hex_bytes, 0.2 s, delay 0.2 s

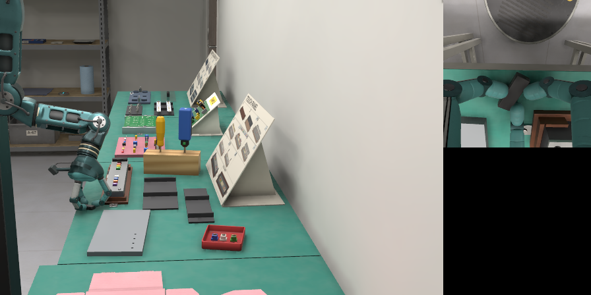R -381 636 1665, 1 100 0, 39 0 92, 22, tips 0 -22 136, 16 9 135, -16 9 135. Base. Camera 638, 0 26 97, 100 -1 0

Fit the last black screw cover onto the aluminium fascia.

7958F86F37FB7FF680F30800800800800800800800800800800800800
